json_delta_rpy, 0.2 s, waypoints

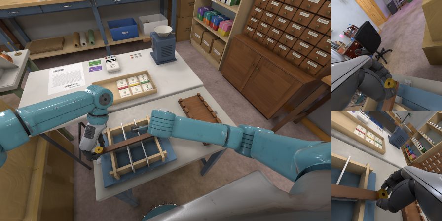R 434 -132 100, 0 0 -100, 87 -50 0, 21, tips 16 26 125, 24 64 125, 6 62 125. L 432 134 98, 0 0 -100, 78 -62 0, 21, tips 14 -28 124, 23 -65 125, 7 -64 125. Base. Camera 133 -28 622, 58 -22 -79, -36 -93 0

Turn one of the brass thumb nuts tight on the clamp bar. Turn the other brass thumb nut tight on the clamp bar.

{"right": {"position": {"x": 0.3, "y": 1.1, "z": -0.2}, "rotation": {"roll": 0.0, "pitch": 0.0, "yaw": 0.5}, "grip": 0.20, "thumb": {"thumb_x": 0.0, "thumb_y": 0.0, "thumb_z": -1.0}, "index": {"index_x": -1.0, "index_y": 0.0, "index_z": 0.0}, "middle": {"middle_x": 0.0, "middle_y": 0.0, "middle_z": -1.0}}, "left": {"position": {"x": 0.4, "y": 0.9, "z": 1.0}, "rotation": {"roll": 0.0, "pitch": 0.0, "yaw": 1.5}, "grip": 0.08, "thumb": {"thumb_x": 1.0, "thumb_y": 0.0, "thumb_z": 0.0}, "index": {"index_x": 0.0, "index_y": -1.0, "index_z": 0.0}, "middle": {"middle_x": 0.0, "middle_y": -1.0, "middle_z": 0.0}}, "base": {"forward": -0.1, "left": -0.1, "turn_left": 0.0}}
